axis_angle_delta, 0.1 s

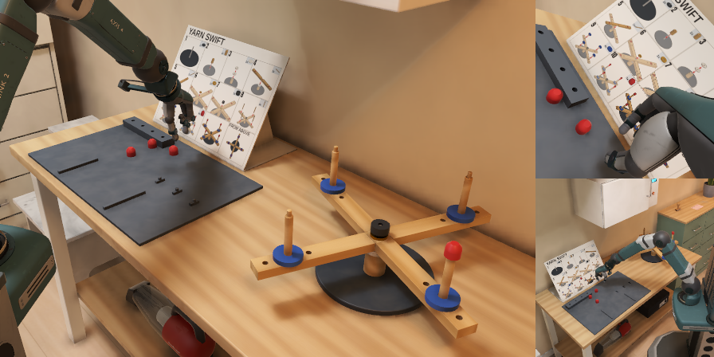R 639 -192 89, 0 -1 -100, 94 -33 0, 17, tips 15 24 124, 15 69 126, 7 44 74. Base. Camera -559 -531 655, 87 9 -49, 11 -99 1

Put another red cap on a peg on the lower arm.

position: 2.8 2.8 -1.3; rotation: 0.00 -0.08 1.00 3.0; gripper: 1.7; thumb: 0.0 0.0 0.0; index: 0.0 0.0 0.0; middle: 0.0 0.0 0.0
